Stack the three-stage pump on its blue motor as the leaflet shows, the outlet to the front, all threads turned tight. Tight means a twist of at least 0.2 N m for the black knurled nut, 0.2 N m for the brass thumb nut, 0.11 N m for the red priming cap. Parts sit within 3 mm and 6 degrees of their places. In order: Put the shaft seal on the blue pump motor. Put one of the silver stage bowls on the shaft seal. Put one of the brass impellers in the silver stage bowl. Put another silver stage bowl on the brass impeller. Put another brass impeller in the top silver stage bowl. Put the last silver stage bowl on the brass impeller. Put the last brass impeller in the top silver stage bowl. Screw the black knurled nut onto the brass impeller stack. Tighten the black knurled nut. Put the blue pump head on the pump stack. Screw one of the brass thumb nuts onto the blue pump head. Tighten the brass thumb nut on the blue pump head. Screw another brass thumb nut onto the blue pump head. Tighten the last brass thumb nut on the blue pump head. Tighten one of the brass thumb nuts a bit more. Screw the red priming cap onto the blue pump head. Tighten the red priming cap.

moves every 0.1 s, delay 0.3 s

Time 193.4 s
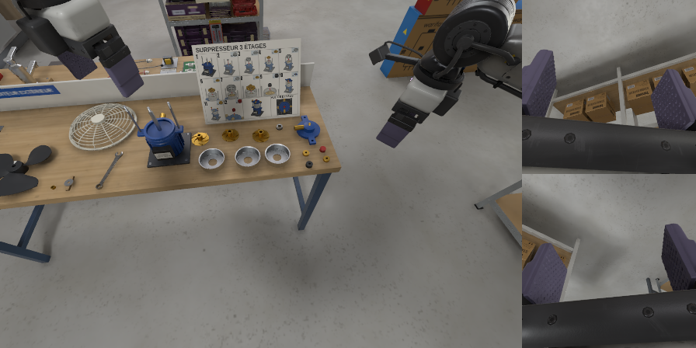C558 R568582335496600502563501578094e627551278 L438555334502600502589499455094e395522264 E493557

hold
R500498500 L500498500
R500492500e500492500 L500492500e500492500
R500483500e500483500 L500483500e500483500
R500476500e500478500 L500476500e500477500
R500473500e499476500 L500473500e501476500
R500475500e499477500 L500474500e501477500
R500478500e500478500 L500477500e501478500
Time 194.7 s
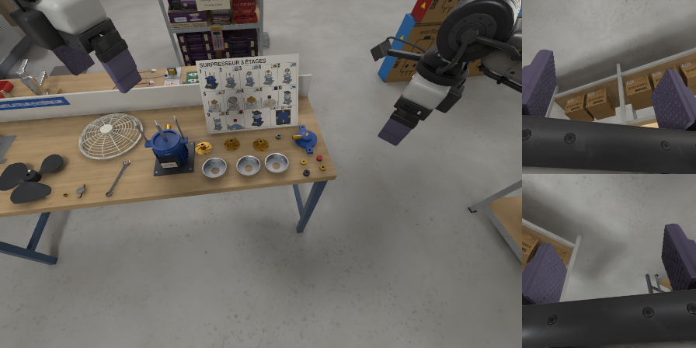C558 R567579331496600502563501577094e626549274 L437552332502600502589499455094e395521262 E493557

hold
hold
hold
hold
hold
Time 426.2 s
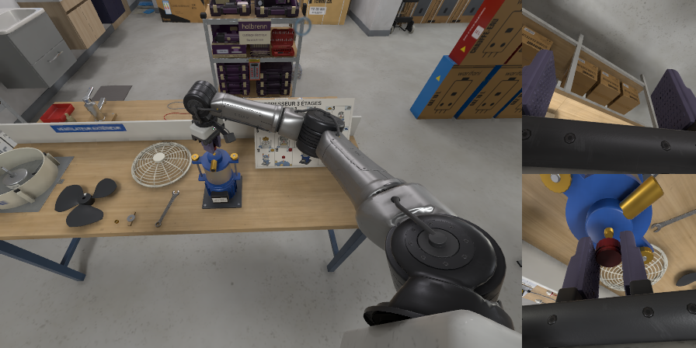C552 R463633381500600499449500414023e540596357 L387554237500600503588499548094e420521163 E438552

hold
hold
R500501500500509500500
R500502500500525500500
R500502500501538500500
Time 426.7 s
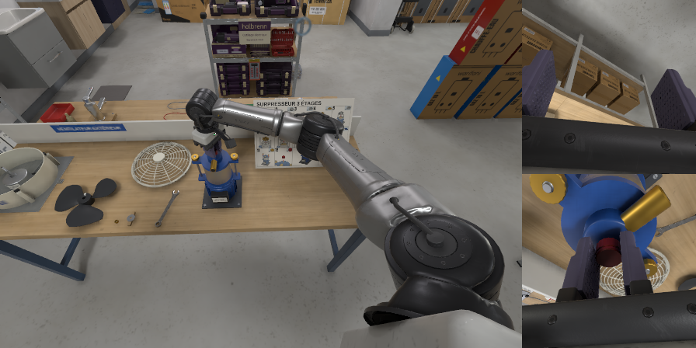C552 R462637381500600499449500414023e540597357 L387554237500600503588499548094e420521163 E438552

R500503500501543500500
R500503500500545500500
R501503500500545500500
R501502501500545499500
R501502501500545499500
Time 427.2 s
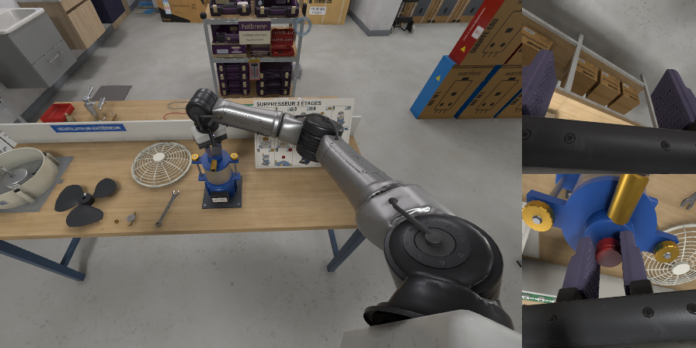C552 R462637381500600499407500463023e540598356 L387554237500600503588499548094e420521163 E438552

R501503501500545500500
R501503501500545499500
R501503500500545499500
R501502500500545499500
R501502500500545499500
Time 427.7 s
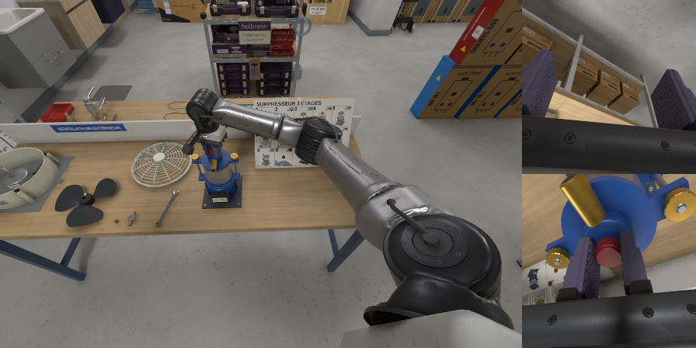C552 R462637381500600499409500542023e539600355 L387554237500600503588499548094e420521163 E438552

R501502500500546499500
R501503500500545499500
R501503500500545499500
R502503500500545499500
R502502500500545499500
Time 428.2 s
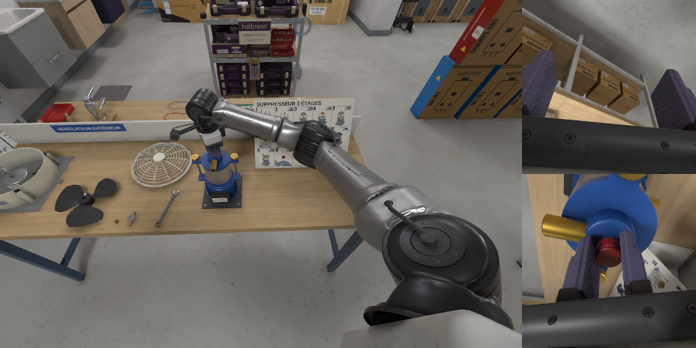C552 R462637381500600500470500595023e539603354 L387554237500600503588499548094e420521163 E438552

R501503500500545499500
R501503500500545500500
R501503500499545500500
R501503500499545500500
R501503500500545500500
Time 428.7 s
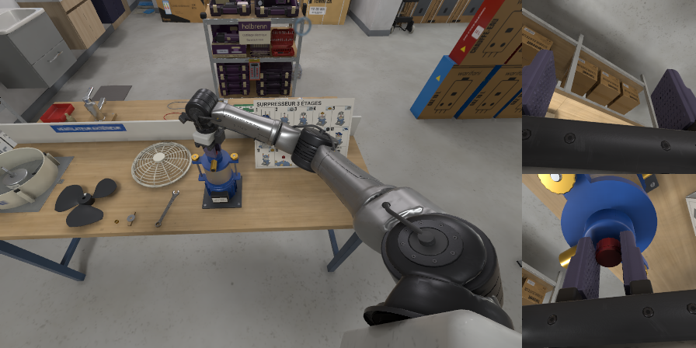C552 R462637381500600500550500587023e538606353 L387554237500600503588499548094e420521163 E438552

R501503500500545499500
R501503499499545500500
R501502499500545500500
R501503499500545499500
R501503499499545500500
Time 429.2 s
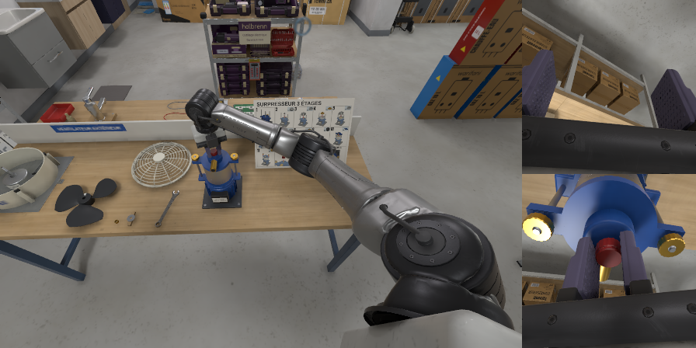C552 R462637381500600500598500522023e536609351 L387554237500600503588499548094e420521163 E438552

R501503500499546500500
R501503500500546499500
R501503499500545499500
R501503499500545500500
R501503500500541500500
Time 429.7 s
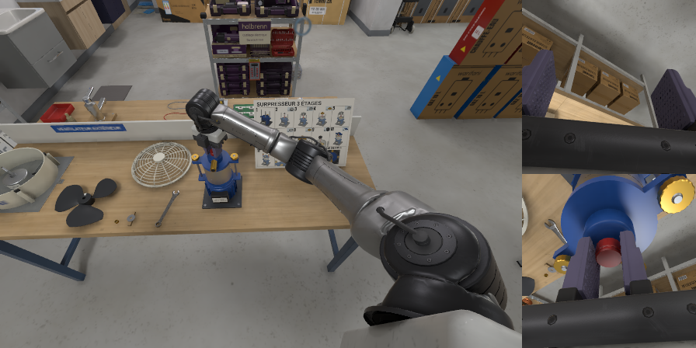C552 R462637381500600500582500443023e534613348 L387554237500600503588499548094e420521162 E438552

R500503500499535499500
R500503500500524499500
R500503500500511500500
hold
hold
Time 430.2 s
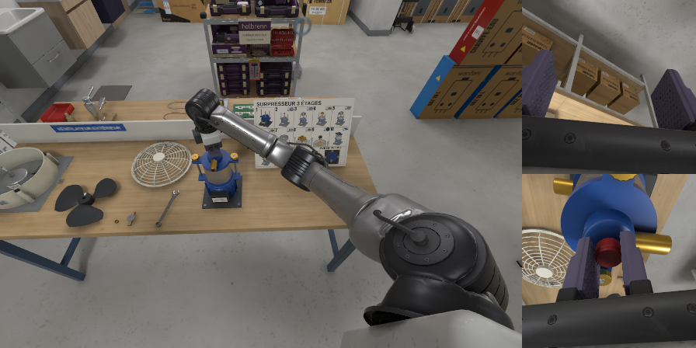C552 R463637381500600500529500404023e532616346 L387554237500600503588499548094e420521163 E438552

R500500500
hold
hold
hold
R500500500500500500511
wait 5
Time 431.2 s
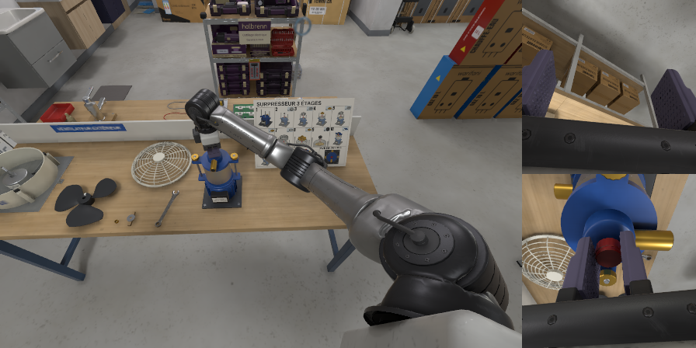C552 R462637381500600500526500404025e532616346 L387554237500600503588499548094e420521163 E438552

R500500500500499500500
R500501500500485500500e508490508
R500502500500468500500e516477518
R501501501500454500500e516473519
R501500501499446500500
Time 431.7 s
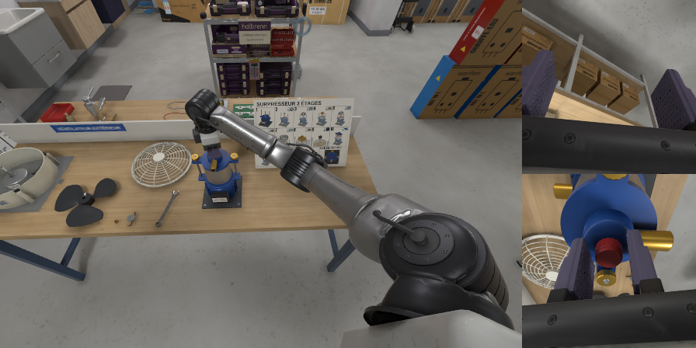C552 R462637380500600500535500406034e533615347 L387554237500600503588499548094e420521163 E438552

R500500499499442500500
R500500499500441501500
R500500500500441501500
R500500501500442500500
R499499500500442500500
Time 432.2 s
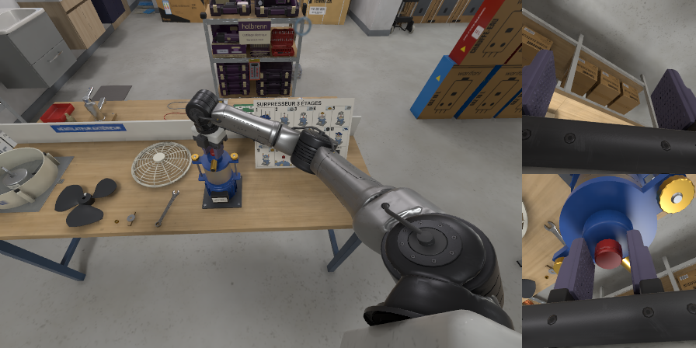C552 R462637380500600500597500476034e538605353 L387554237500600503588499548094e420521163 E438552

R500500500500441500500
R501500500500441500500
R500500500500441501500
R499499500499442501500
R500499500500442500500
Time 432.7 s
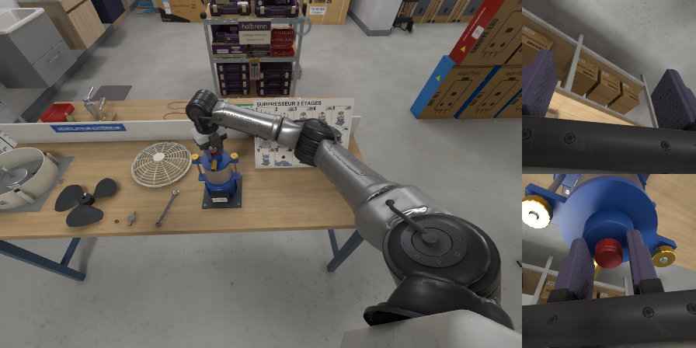C552 R463638381501600500566500575034e540600355 L387554237500600503588499548094e420521163 E438552

R500500500500442500500
R500500500500441500500
R500500500500441500500
R500499500500441500500
R500499500500441500500
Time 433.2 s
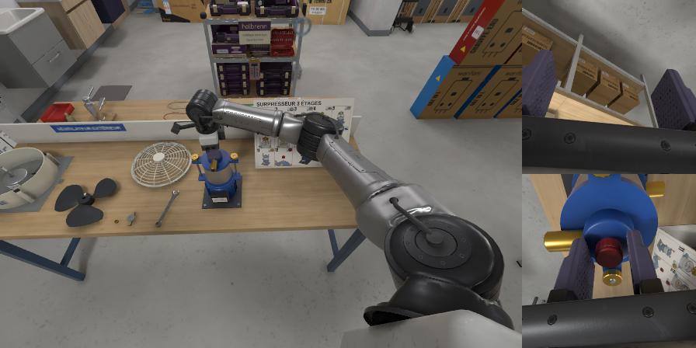C552 R462637381500600500464500593034e540596357 L387554237500600503588499548094e420521163 E438552

R500500500499442500500e502498500
R500500500499442500500
R500500500500441500500
R500499501500441501500
R500500500500442500500
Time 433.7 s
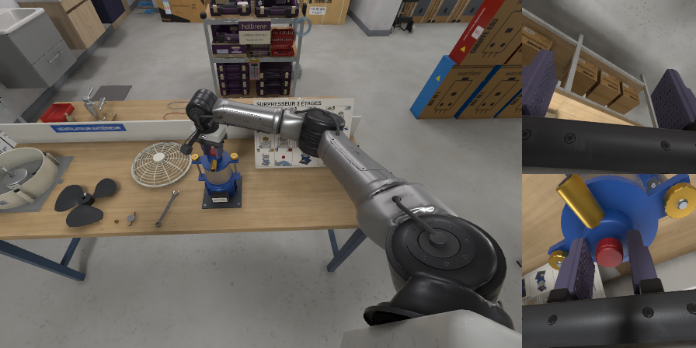C552 R462637381500600499401501512034e540594358 L387554237500600503588499548094e420521163 E438552

R500500500500451500500
R500500500500464500466
R500500500500479500500
hold
hold
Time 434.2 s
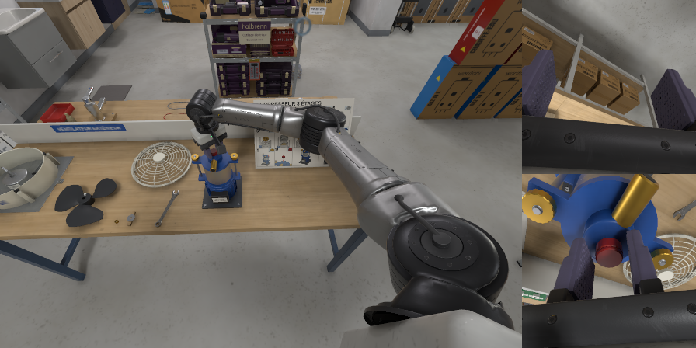C552 R462637381500600500432500427034e541592358 L387554237500600503588499548094e420521163 E438552

hold
hold
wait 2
R500500500500518500500
R500500500500538500500
R500500500500551500500
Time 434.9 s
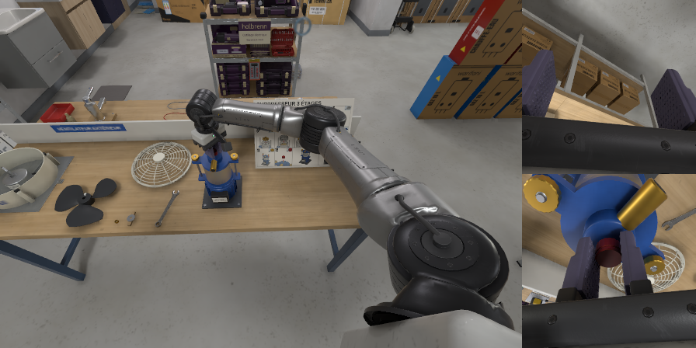C552 R462637381500600500437500422023e541592358 L387554237500600503588499548094e420521163 E438552

R500500500500557500500
R500500500500560500500
R500500500500560500500
R500500500500560499500
R500500500500560499500e498508497
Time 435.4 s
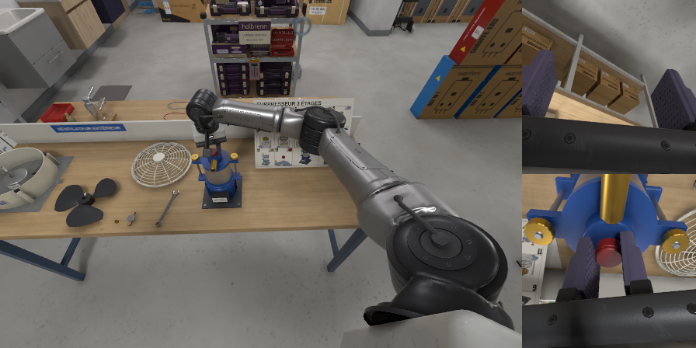C552 R462637381500600500400500492023e541593358 L387554237500600503588499548094e420521163 E438552

R500500500500560500500
R501500500500561500500
R501500500500561500500
R500500500500560500500
R500500500500560499500
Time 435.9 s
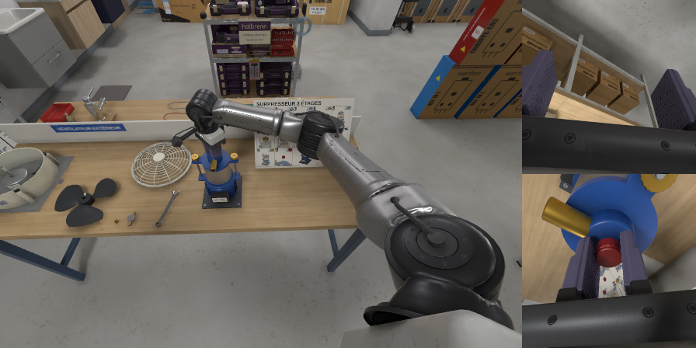C552 R462637381500600500448500586023e540597357 L387554237500600503588499548094e420521163 E438552

R500500500500561500500
R501500500500560500500
R501500500500560500500
R500500500500560500500e497510496
R500500500500561500500
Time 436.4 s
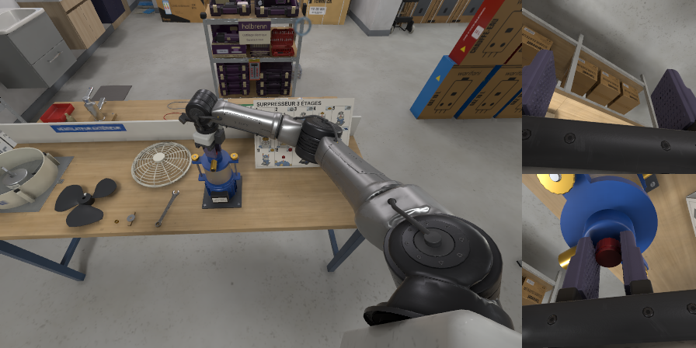C552 R462637381500600500555500584023e540600356 L387554237500600503588499548094e420521163 E438552

R500500500500561500500
R500500500499560500500
R500500500499560500500
R500500500500560499500
R500500500500560499500
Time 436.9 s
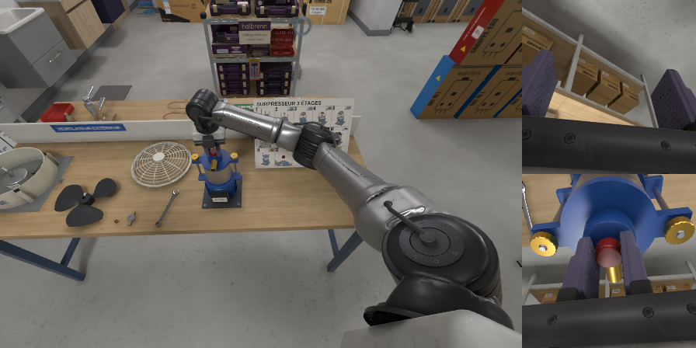C552 R462637381500600500599500487023e538604354 L387553237500600503588499548094e420521163 E438552

R500500500500558500500e494512493
R500500500500548500500
R500500500499535500511
R500500500499519500500
hold
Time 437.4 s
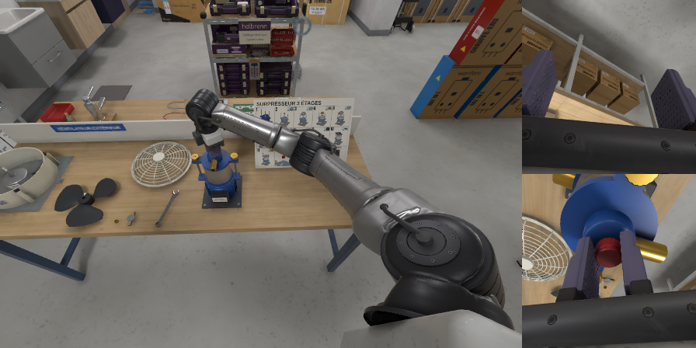C552 R462637381500600500535500406023e536610351 L387553237500600503588499548094e420521163 E438552

hold
hold
hold
hold
hold
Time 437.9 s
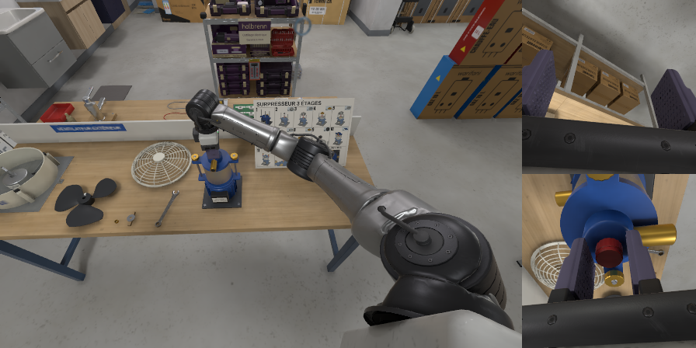C552 R462637381500600499512499401034e536610350 L387554237500600503588499548094e420521163 E438552

R500500500500482500500
R500500500500462500500
R500499500500449500500
R500500500500443500500
R500500500500440500500
R500500500500440501500
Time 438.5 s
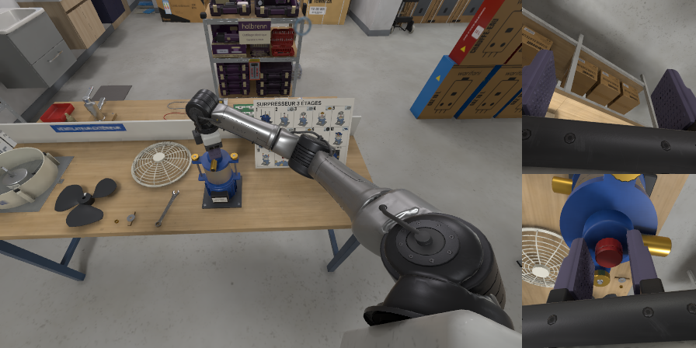C552 R462637381500600499556499417034e537608352 L387554237500600503588499548094e420521163 E438552

R500500500500440501500
R501500500500440500500
R500500500500440500500
R500499500500440500500e502495502
R500499500500440500500
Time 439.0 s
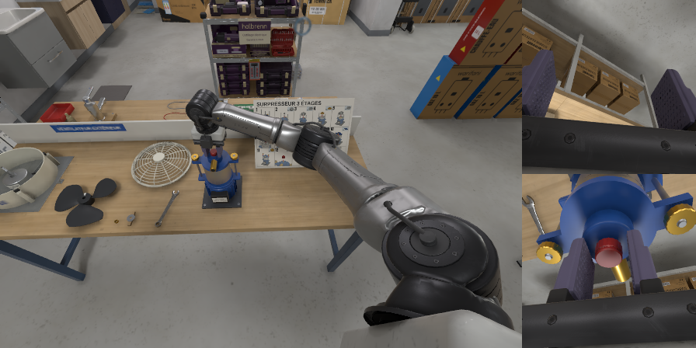C552 R462637381500600500599500514034e539602355 L387554237500600503588499548094e420521163 E438552

R500500499500440501500
R500500500499440501500
R500500500500439500500
R500500500500440500500
R500500500500440500500
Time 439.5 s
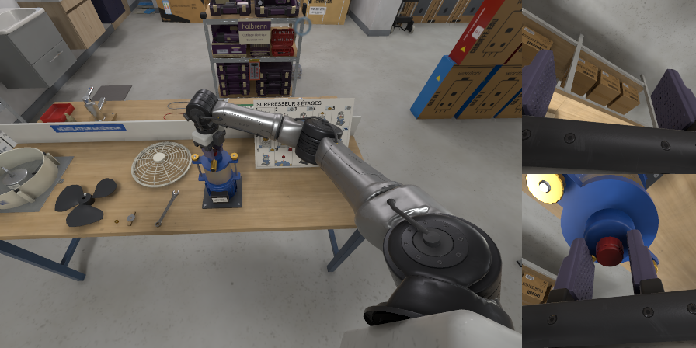C552 R463637381500600500531500595034e540599356 L387554237500600503588499548094e420521163 E438552

R500500500500440500500
R500499500500439500500
R500499500500439500500
R501500500499440500500
R500500500499440500500
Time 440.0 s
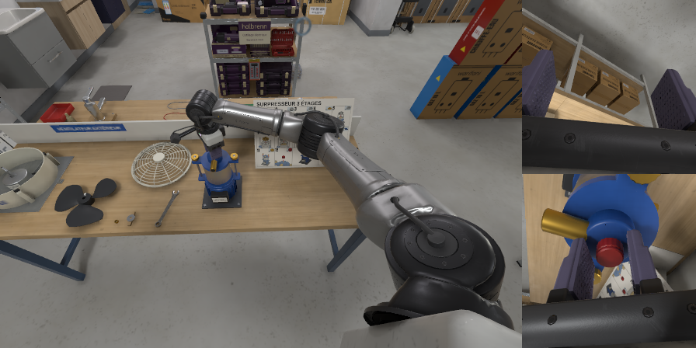C552 R462637381500600500428500570034e540595357 L387554237500600503588499548094e420521163 E438552

R500500500500440501500
R500500500500440501500
R500500500500442500500
R499500500500452500500
R500500500500465500466
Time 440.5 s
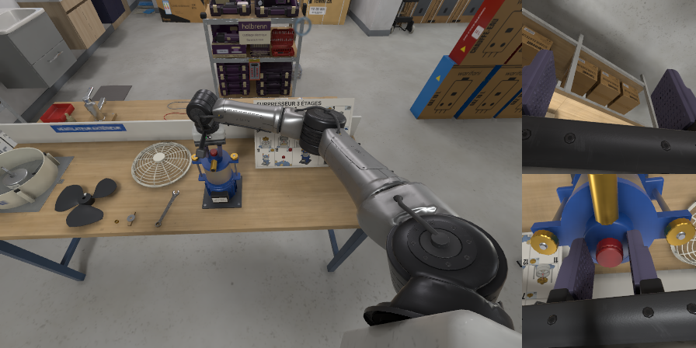C552 R463637380500600500406500466034e541592358 L387554237500600503588499548094e420521163 E438552

R501500500500481500500
hold
hold
hold
hold
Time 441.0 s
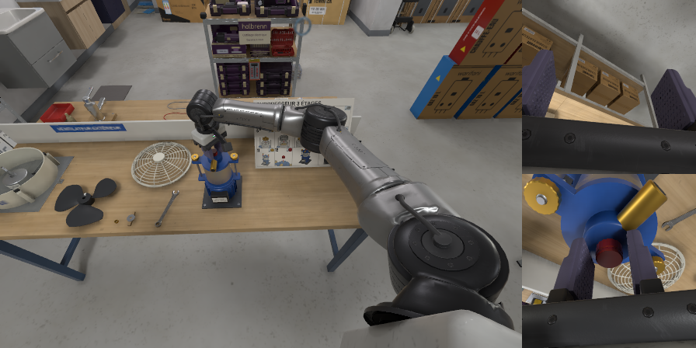C552 R463637380500600500437500422027e541591359 L387554237500600503588499548094e420521163 E438552

hold
hold
R500500500500519500500
R500500500500538500500
R500500500500550500500
R500500500500557500500e499507498
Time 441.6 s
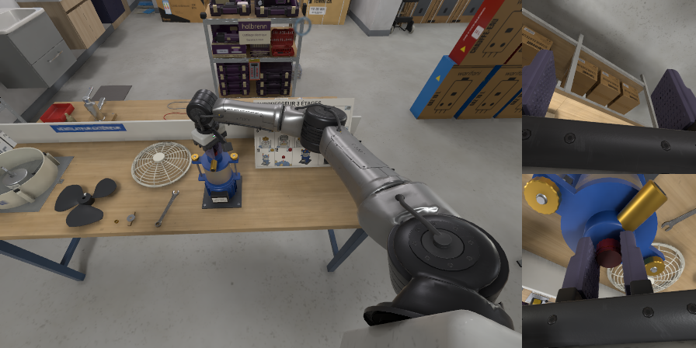C552 R463637380500600500429500429024e541591359 L387554237500600503588499548094e420521163 E438552

R500500501500560500500
R500500501500560499500
R501500501500560499500
R501500501500560500500
R501500501500561499500
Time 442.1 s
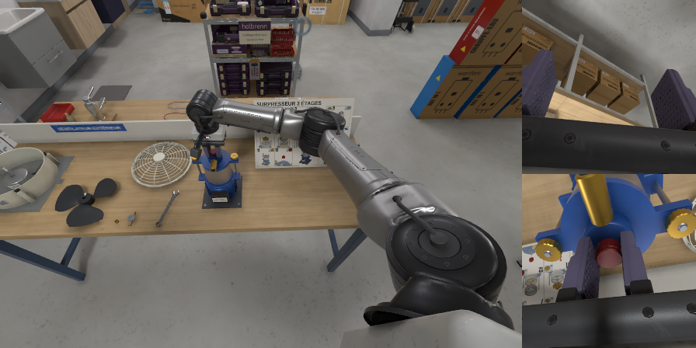C552 R462637380500600500403500524024e541594358 L387554237500600503588499548094e420521163 E438552

R501500500500561499500
R502500500500560499500
R502500500500560499500
R502500500499561500500
R502500499499560500500e498509497
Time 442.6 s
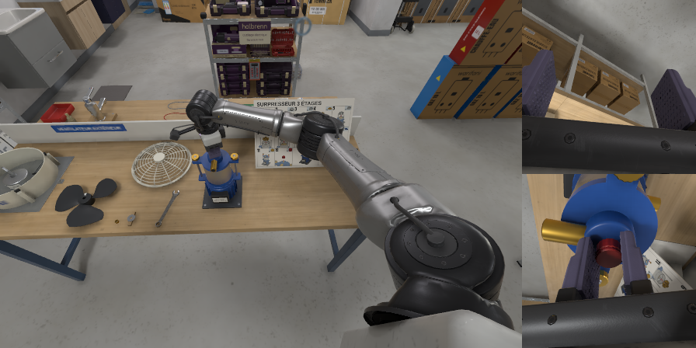C552 R462637381500600500479500598024e540597357 L387554237500600503588499548094e420521163 E438552

R502500499499560499500
R502500499499560499500
R502500499499560499500
R502500498499560500500
R501500498499561500500
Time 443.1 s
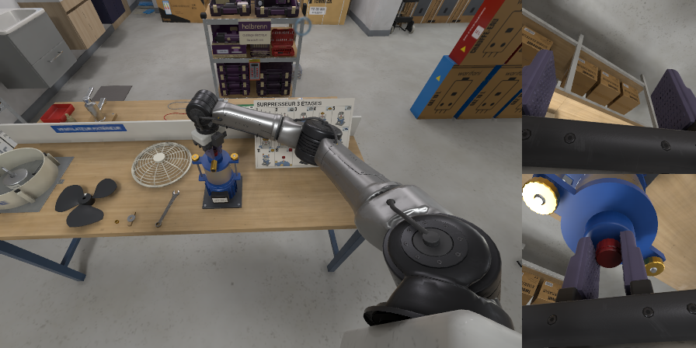C552 R462638381500600500579500561024e540601355 L387554237500600503588499548094e420521162 E438552

R501500498499561500500
R501500498499560499500e496511494
R500500498499560500500
R500500498500560500500
R500500498499558499500
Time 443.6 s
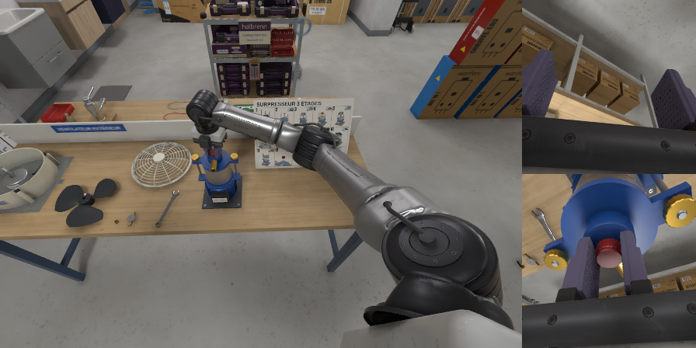C552 R463638381500600500590500455024e538605353 L387554237500600503588499548094e420521162 E438552

R500500499499548500500
R500500499500534500510
R500500499500519500500
hold
hold
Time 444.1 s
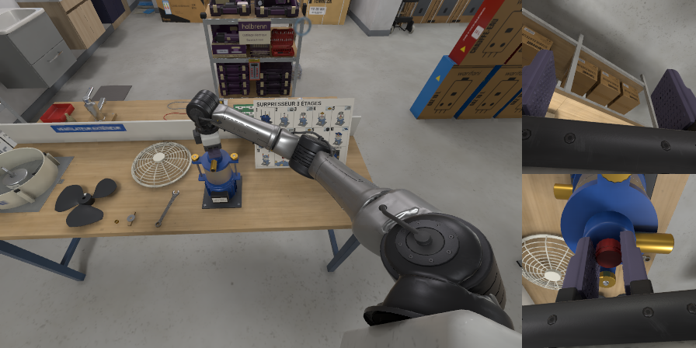C552 R463638381500600500518500402024e536610351 L387554237500600503588499548094e420521162 E438552

hold
hold
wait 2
R500499500500482500500
R500499500500463500500
R500499501500451500500
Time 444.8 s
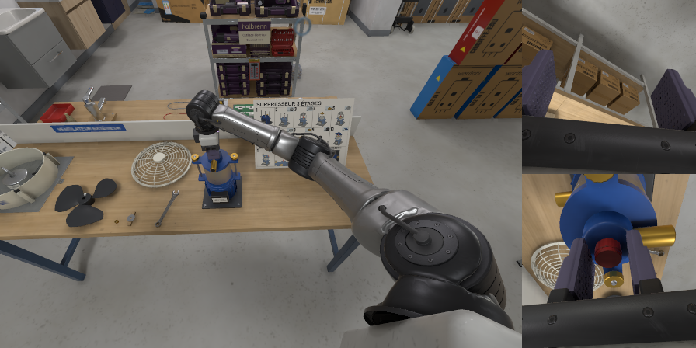C552 R463638381500600500512500401034e536610350 L387554237500600503588499548094e420521162 E438552

R500500500500445500500e502494504
R500500500500442500500
R499500499500441500500
R500500501500442500500
R500500501500442500500
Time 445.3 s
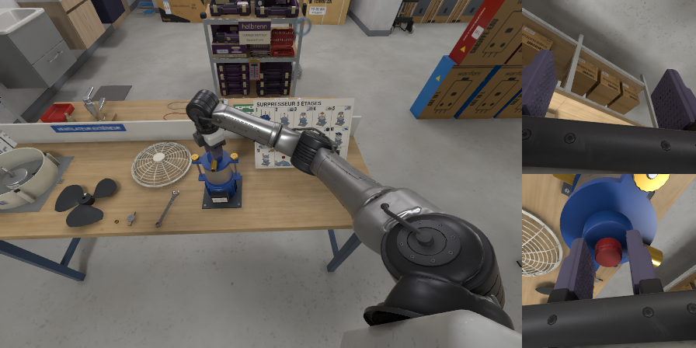C552 R463638381500600500578500437034e538606353 L387554237500600503588499548094e420522163 E438552

R500500500499442500500
R500500500500442500500
R500499500500442501500
R500500500500442501500
R500500500500441500500
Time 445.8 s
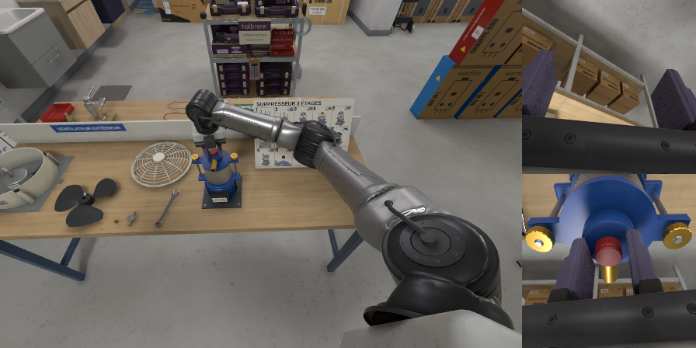C552 R462637381501600499592500540034e539601355 L387554237500600503588499548094e420521163 E438552

R500500500500441500500
R500500500500442500500
R500499500500444500500
R500500500499454500500
R500500500500466500466
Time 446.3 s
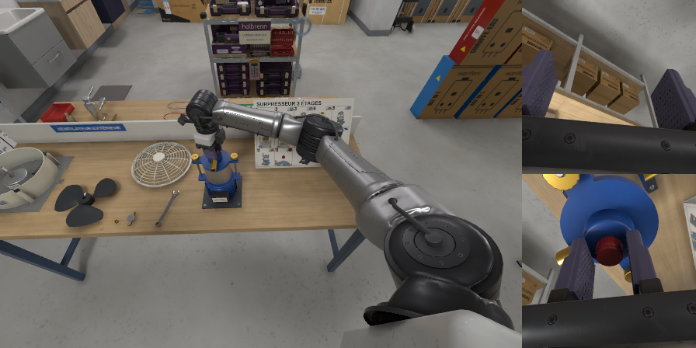C552 R462637381500600500508500600034e540597357 L387554237500600503588499548094e420521163 E438552

R500500500500482500500
hold
hold
R500500500500500500500
hold
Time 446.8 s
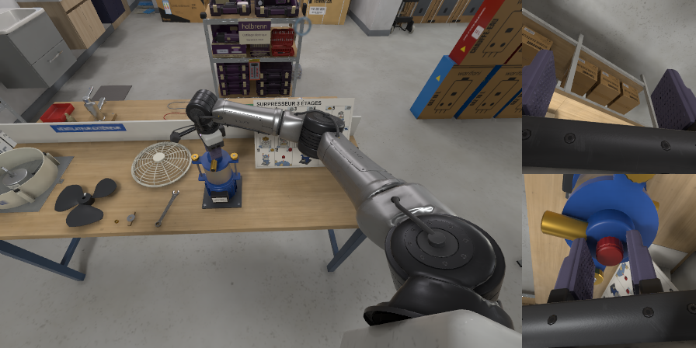C552 R462637381500600500448500585030e540596357 L387554237500600503588499548094e420521163 E438552

hold
hold
R500500500500518500500
R500500500500536500500e499508497
R500500500500548500500
R500500500500553500500
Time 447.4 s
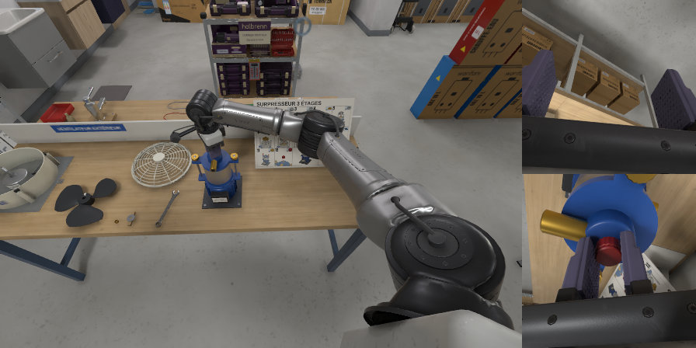C552 R462637381500600500450500587024e540596357 L387554237500600503588499548094e420521163 E438552

R500500500500555500500
R500500500500556500500
R500500500500557500500
R500500500500557500500
R500500500500556500500
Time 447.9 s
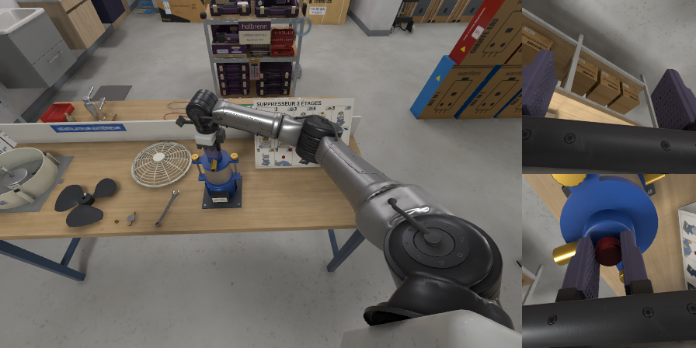C552 R462637381500600500540500592024e540600356 L387554237500600503588499548094e420521163 E438552

R500500500500556499500
R500500500500557499500
R500500500500555500500
R500500500500548500500
R500500500500540499500
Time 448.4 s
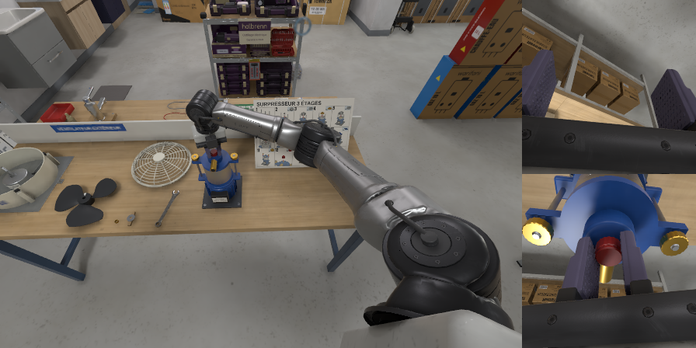C552 R462637381500600500599500512024e539603354 L387554237500600503588499548094e420521163 E438552

R500500500500536499500
R500500500500536500500
R501500500500536500500e498509495
R501500500500535500500
R500500500500522500500
